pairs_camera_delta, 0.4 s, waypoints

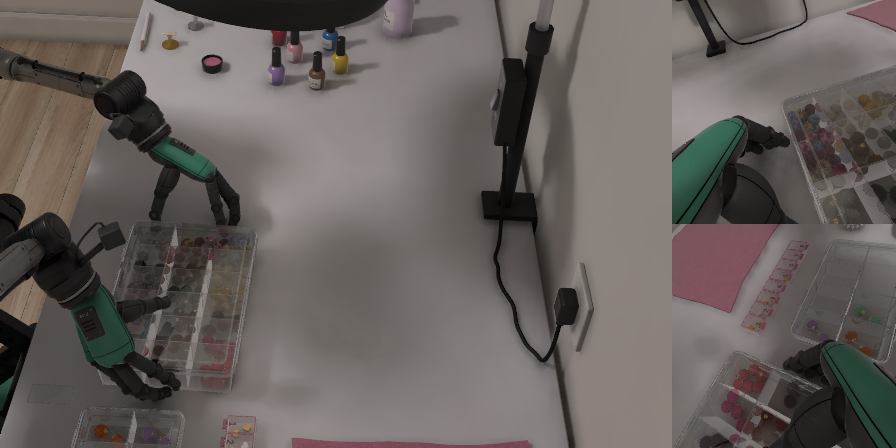R -224 160 1291, 57 24 79, 13 92 -38, 96, tips 15 -12 123, 20 100 126, 4 106 125, -13 107 122, -28 100 105. L -219 1 1500, -3 95 32, -100 -2 -2, 94, tips 18 8 123, 26 -96 127, 4 -106 125, -13 -107 122, -28 -104 102. Camera 1066, 4 -72 -69

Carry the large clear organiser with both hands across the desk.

R: position x=+2 y=-30 z=-57 rotation rx=+0.2 ry=+0.2 rz=+0.1 thumb thumb_x=+0 thumb_y=+0 thumb_z=+0 index index_x=+1 index_y=+6 index_z=-2 middle middle_x=+0 middle_y=+0 middle_z=+0 ring ring_x=+0 ring_y=+0 ring_z=+0 little little_x=+0 little_y=+4 little_z=-2 | L: position x=+2 y=-67 z=-17 rotation rx=+0.0 ry=+0.1 rz=+0.2 grip=+2 thumb thumb_x=-3 thumb_y=+5 thumb_z=+0 index index_x=-4 index_y=-9 index_z=-3
